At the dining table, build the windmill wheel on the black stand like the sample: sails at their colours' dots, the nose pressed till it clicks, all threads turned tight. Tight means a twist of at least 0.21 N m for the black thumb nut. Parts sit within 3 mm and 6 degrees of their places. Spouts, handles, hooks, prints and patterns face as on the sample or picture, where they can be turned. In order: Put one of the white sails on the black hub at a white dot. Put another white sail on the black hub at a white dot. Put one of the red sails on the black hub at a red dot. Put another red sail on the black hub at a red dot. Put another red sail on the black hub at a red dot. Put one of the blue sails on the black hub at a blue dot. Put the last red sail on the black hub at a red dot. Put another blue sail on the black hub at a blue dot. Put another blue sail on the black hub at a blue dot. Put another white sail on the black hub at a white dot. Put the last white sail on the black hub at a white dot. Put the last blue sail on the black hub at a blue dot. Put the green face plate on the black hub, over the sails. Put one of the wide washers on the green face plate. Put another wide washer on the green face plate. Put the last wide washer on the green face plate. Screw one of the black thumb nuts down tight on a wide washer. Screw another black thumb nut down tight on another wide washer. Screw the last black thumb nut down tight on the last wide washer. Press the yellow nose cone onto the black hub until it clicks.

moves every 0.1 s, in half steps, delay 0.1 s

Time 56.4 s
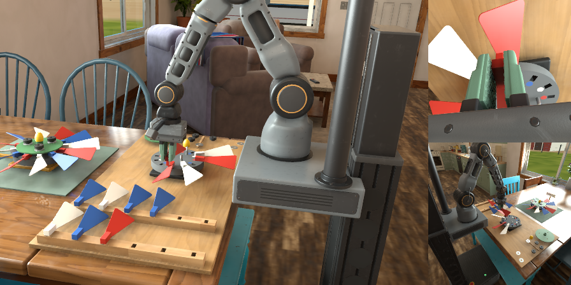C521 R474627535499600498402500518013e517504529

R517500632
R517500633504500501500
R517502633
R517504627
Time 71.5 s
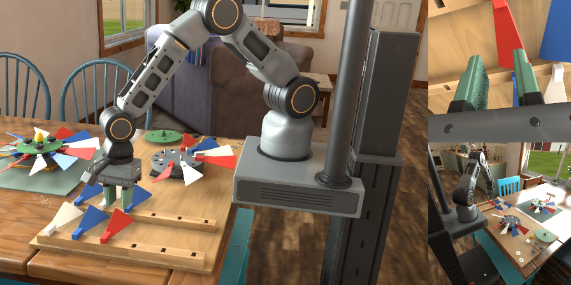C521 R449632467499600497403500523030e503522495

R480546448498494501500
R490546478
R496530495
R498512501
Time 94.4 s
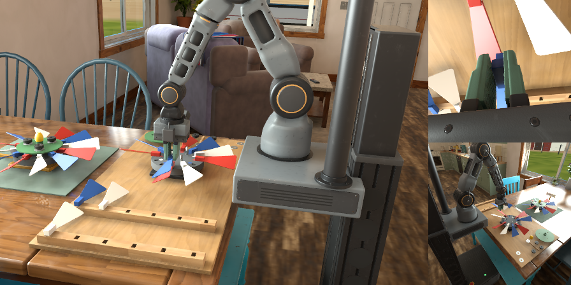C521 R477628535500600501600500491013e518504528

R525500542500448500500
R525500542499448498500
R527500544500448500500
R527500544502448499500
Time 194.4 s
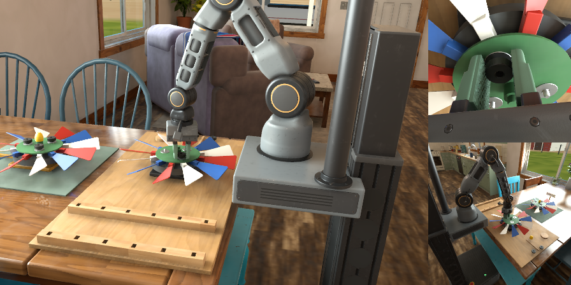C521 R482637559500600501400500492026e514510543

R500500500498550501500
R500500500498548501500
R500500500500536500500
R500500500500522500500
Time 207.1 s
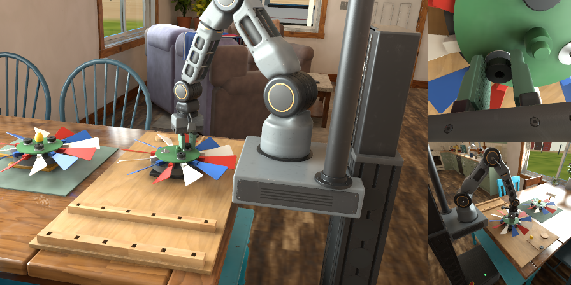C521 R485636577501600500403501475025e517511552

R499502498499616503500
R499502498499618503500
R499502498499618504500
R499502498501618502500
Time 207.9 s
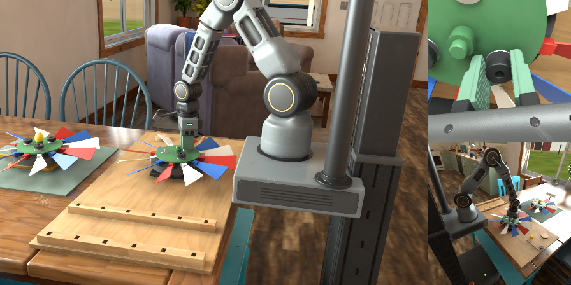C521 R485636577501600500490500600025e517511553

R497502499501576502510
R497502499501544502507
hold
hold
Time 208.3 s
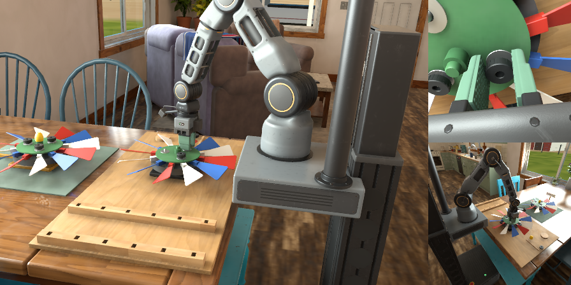C521 R485636577501600500536500593032e517511553

R500500500500496500500
R501498502500472500500
R500498500500444500500
R502500499500416500500
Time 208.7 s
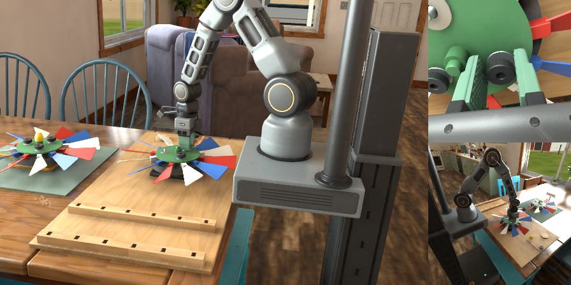C521 R485636577500600500522500597032e517511553

R502500499500398500500
R500500500500390500500
R498500501500388500500
R500500500500386500500
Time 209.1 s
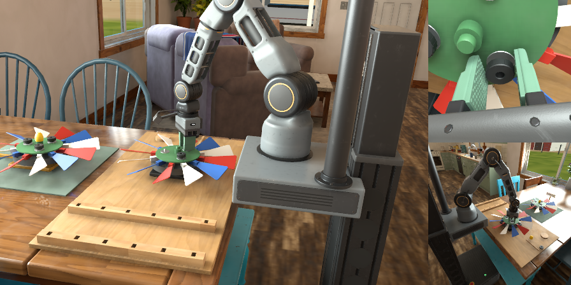C521 R485636577500600500441500581032e517511553

R500500500502388499500
R500500500502386499500
R500500500500388500500
R500500500500386500500
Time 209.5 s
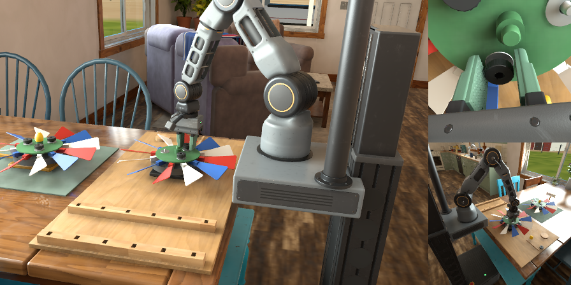C521 R485636577500600500402500522032e517511552

R500500500502386499500
R500500500502388499500
R500500500501388497500
R500500500499388498500
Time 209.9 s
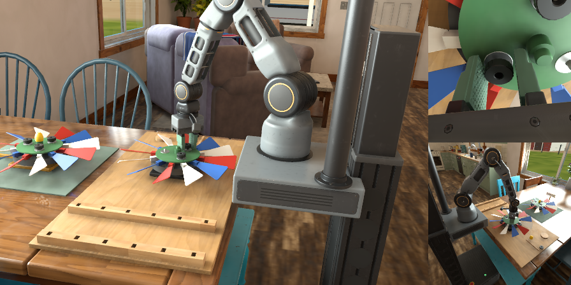C521 R485636577500600501418500442032e517511552

R500500500500386500500
R500500500500386500500
R500500500502388499500
R500500500502388499500
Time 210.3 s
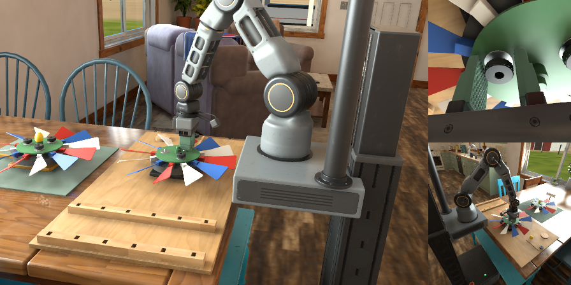C521 R485636577500600500488500401032e517511553

R500500500500386500500
R500500500500386500500
R500500500502386499500
R500500500502386499500
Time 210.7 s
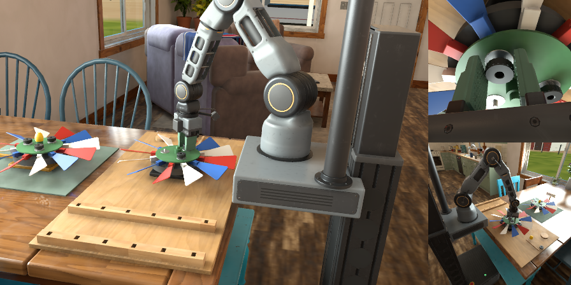C521 R485636577499600500566500425032e517511553

R500498500500388500500
R500500500500388500500
R500500500502392499500
R500500500502406499500
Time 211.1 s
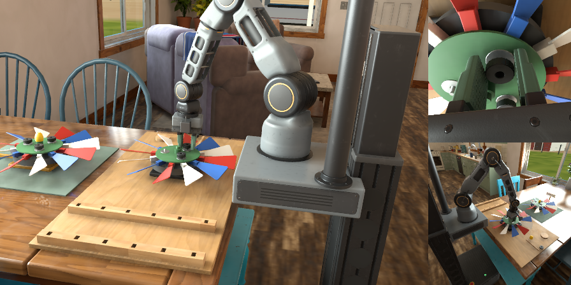C521 R485636577499600499600501497032e517511553

R500500500500426500468
R502500499500458500500
hold
hold
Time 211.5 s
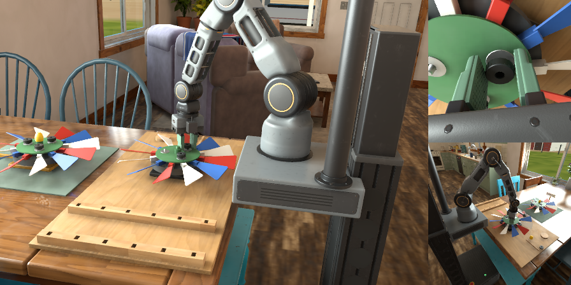C521 R485636577499600500591501541032e517511553

hold
hold
hold
hold
R498500501500528500500
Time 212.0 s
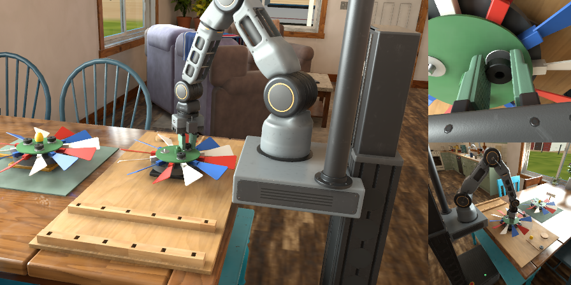C521 R485636577500600500591500541025e517511553

R498500501500558500500
R498500501500584500500
R498500501498602501500
R498500501498614501500
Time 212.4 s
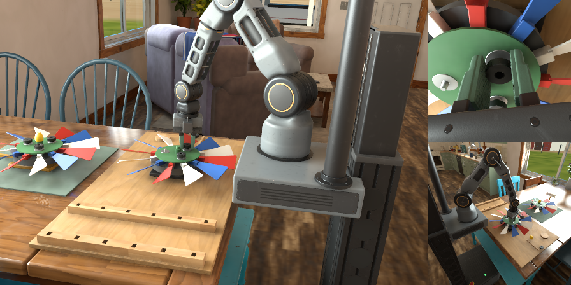C521 R485636577500600500599500485025e517511553

R500500500498614501500
R500500500498612501500
R500500500499614503500
R500500500499614503500
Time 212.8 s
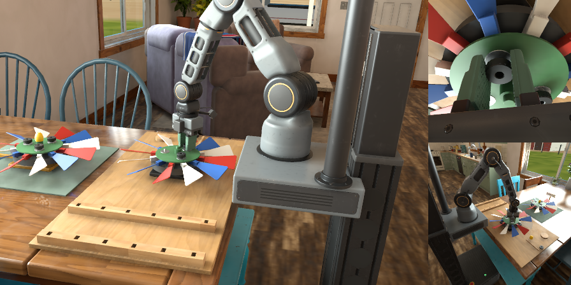C521 R485636577500600500563500423025e517511553

R500500500499612503500
R500500500499614503500
R499500498499614503500
R499500498499612503500
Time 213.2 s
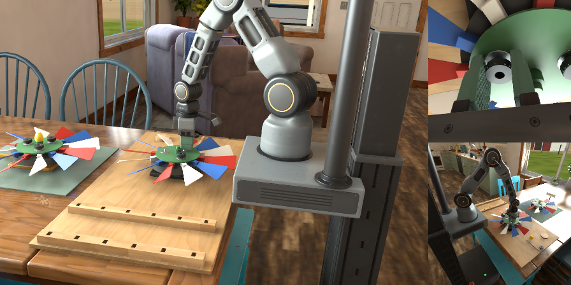C521 R485636577500600501475501403025e517511552

R499500498499612503500
R500500500499614503500
R500500500499614503500
R499500498499614503500
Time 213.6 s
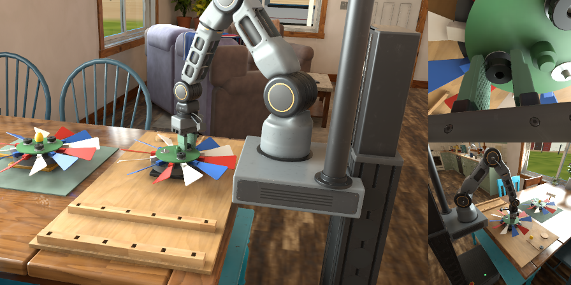C521 R485636577501600500412501453025e517511553

R499500498499614503500
R499500498499614503500
R499500498501612502500
R499500498501612502500
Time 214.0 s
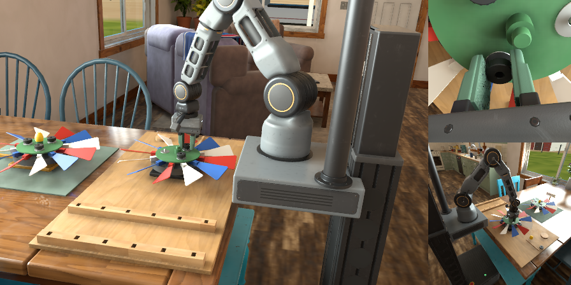C521 R485636577501600500403501524025e517512553

R499500498501612504500
R499500498501614504500
R497500499501614502500
R497500499501612502500
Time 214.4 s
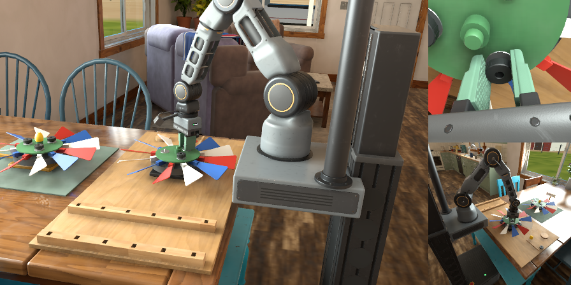C521 R485636577501600499462501592025e517512553

R497500499501610502500
R497500499501594502500
R498500501501574502510
R498500501501542502507
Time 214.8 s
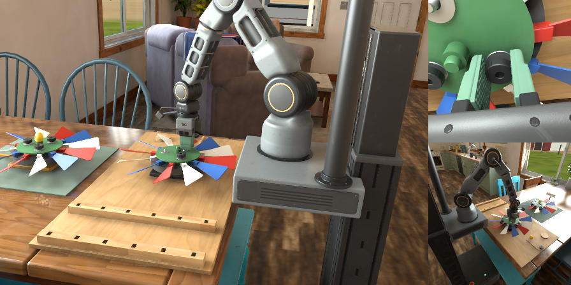C521 R485636577501600499524501597025e517512553

hold
hold
R501500497500496500500
R501500497500472500500
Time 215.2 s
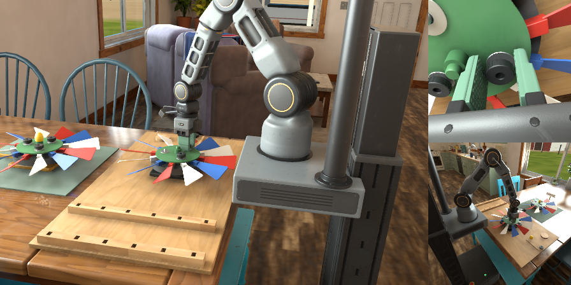C521 R485636577500600499536500593032e517512553

R500500500500444500500
R499500503502416499500
R500500500502396499500
R501500497500390500500
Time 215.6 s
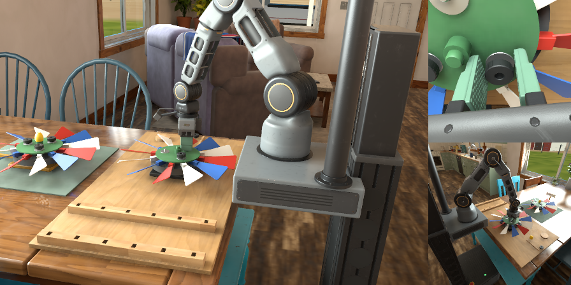C521 R485636577501600500489500599032e517512553

R500500500500386500500
R501500502500386500500
R500500500500386500500
R500500500502388499500
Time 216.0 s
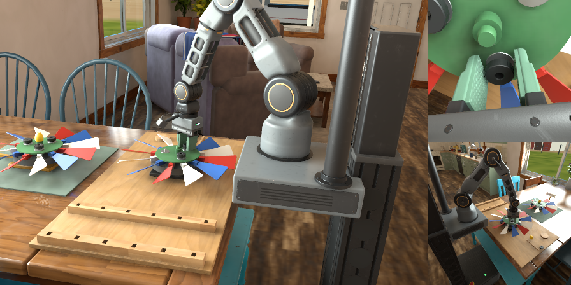C521 R485636577500600500413500550032e517511553

R500500500502388499500
R500498500500386500500
R500498500499388498500
R500500500502388499500
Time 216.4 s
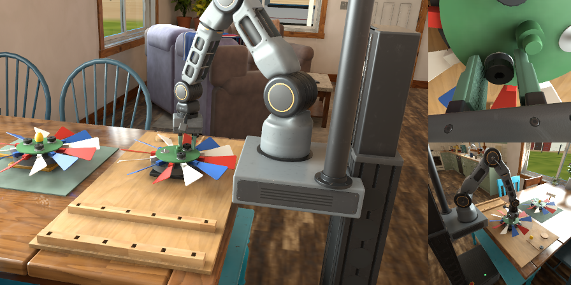C521 R485636577500600500402500480032e517511553

R500500500502388499500
R500500500500386500500
R498500501500386500500
R500500500502386499500
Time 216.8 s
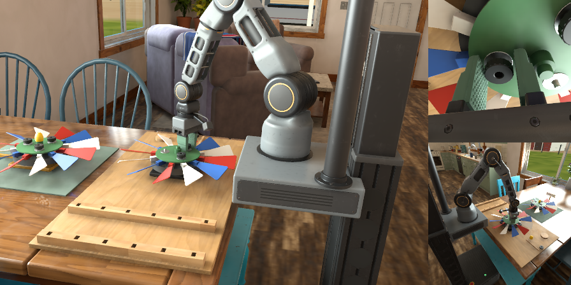C521 R485636577500600500449500414032e517511553

R500500500502386499500
R500500500500388500500
R500500500499388498500
R500500500502388499500
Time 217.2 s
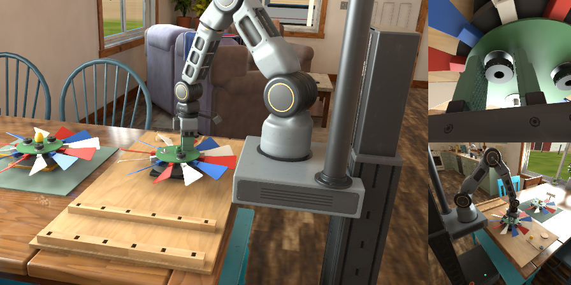C521 R485636577499600500530500404032e517511553

R500500500502388499500
R500500500502386499500
R500500500500388500500
R500500500500388500500
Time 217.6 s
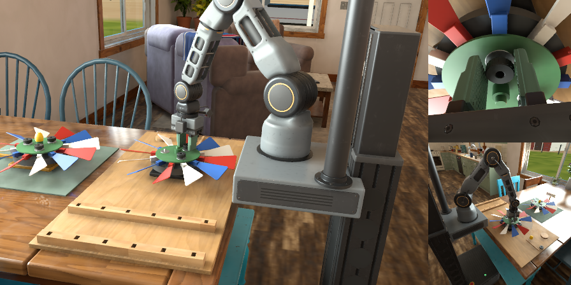C521 R485636577500600500591500458032e517511553

R500500500502390499500
R500500500502404499500
R500500500500426500468
R502500499500458500500
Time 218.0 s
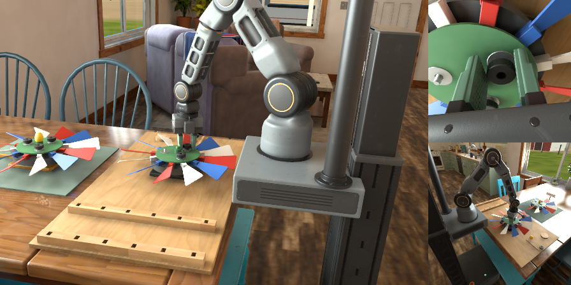C521 R485636577500600500595500530032e517511553

R502500499500486500500
R500500500
hold
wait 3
R498500501500528500500
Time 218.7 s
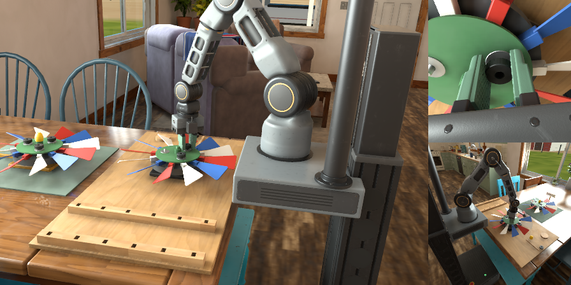C521 R485636577500600500591500541025e517511553

R498500501500560500500
R498500501498586501500
R498500501498606501500
R498500501498614501500
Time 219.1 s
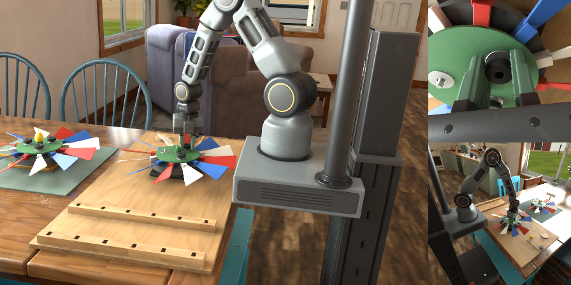C521 R485636577500600500600500505025e517511553

R498500501498614501500
R498500501499614503500
R500500500499614503500
R500500500499616503500
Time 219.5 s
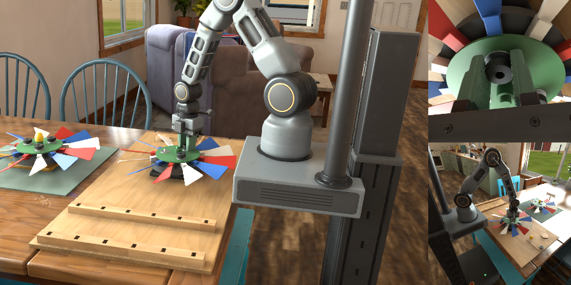C521 R485636577500600500571500429025e517511553

R500500500499616503500
R500500500499614503500
R500500500499612503500
R499500498499614503500
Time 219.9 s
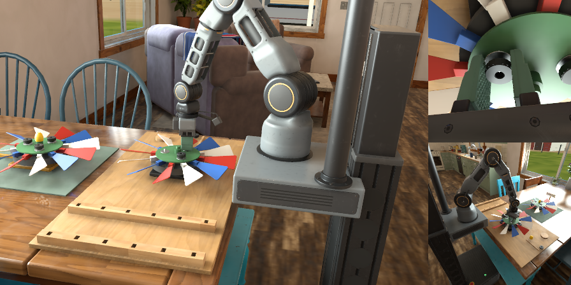C521 R485636577500600500493500400025e517511553

R499500498499616503500
R499500498499614503500
R499500498499614503500
R499500498499616503500
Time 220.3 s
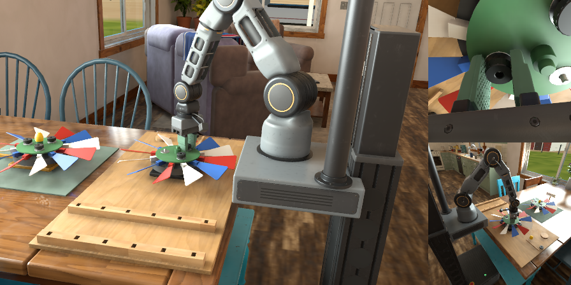C521 R485637577501600500422501438025e517512553

R499500498499614503500
R499500498499614503500
R499500498499614503500
R499500498501616502500
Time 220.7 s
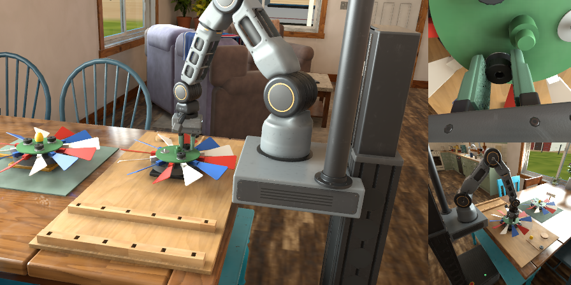C521 R485637577501600500402501517025e516512553

R499500498501612502500
R499500498501594502500
R497500499501574502510
R497500499501544502507
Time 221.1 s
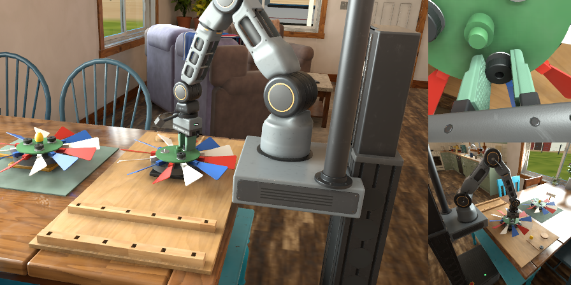C521 R485637577502600499443501582025e516512553

hold
hold
R500500500
hold
